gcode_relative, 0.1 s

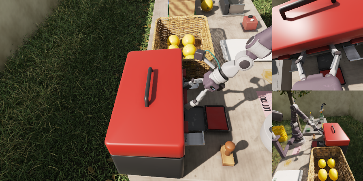R 318 -49 145, 71 0 -70, 0 -100 0, 70. Camera 356 408 636, 18 -69 -70, -98 -13 -13

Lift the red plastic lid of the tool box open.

G91 G1 X-3.0 Y0.0 Z12.2 A0.0 B0.0 C0.0 S57.6
